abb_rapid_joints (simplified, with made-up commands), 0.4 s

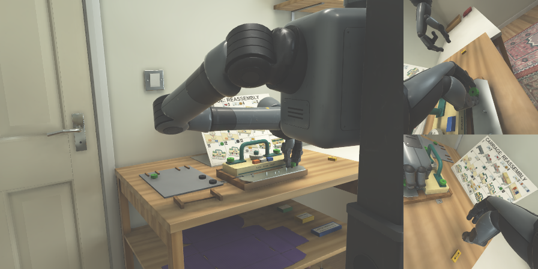R joints 23 66 -22 110 78 -62 -12, 573 -272 122, -1 0 -100, 70 71 -1, 31, tips 17 23 124, 26 70 125, 6 71 125, -13 40 66. L joints 53 40 -76 117 40 -53 32, 453 -85 50, 1 0 -100, -48 88 -1, 17, tips 16 -25 124, 25 -61 125, 6 -56 125, -14 -42 57. Torso joints 676. Base. Camera -501 467 356, 96 -23 -18, -24 -97 -4
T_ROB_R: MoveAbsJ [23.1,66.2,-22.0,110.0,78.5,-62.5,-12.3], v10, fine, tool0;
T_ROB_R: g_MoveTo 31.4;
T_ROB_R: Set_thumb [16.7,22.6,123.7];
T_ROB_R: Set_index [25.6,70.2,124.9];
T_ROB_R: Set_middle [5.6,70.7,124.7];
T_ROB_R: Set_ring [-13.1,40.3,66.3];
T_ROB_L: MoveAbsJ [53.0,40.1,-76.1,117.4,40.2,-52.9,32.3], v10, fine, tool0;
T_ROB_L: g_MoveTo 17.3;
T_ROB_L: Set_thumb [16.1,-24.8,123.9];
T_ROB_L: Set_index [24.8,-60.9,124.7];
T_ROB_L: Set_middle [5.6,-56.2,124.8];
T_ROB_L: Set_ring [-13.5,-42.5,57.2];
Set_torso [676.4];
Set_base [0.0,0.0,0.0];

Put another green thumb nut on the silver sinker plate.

T_ROB_R: g_MoveTo 31.3;
T_ROB_R: Set_thumb [16.9,22.8,123.8];
T_ROB_R: Set_index [25.3,69.7,124.9];
T_ROB_R: Set_middle [5.6,70.8,124.6];
T_ROB_R: Set_ring [-13.4,40.4,65.7];
T_ROB_L: MoveAbsJ [52.9,40.1,-76.1,117.3,40.2,-52.7,32.2], v10, fine, tool0;
T_ROB_L: g_MoveTo 24.6;
T_ROB_L: Set_thumb [16.5,-21.5,124.1];
T_ROB_L: Set_index [24.9,-65.2,124.9];
T_ROB_L: Set_middle [5.6,-60.1,124.8];
T_ROB_L: Set_ring [-13.3,-41.7,56.8];
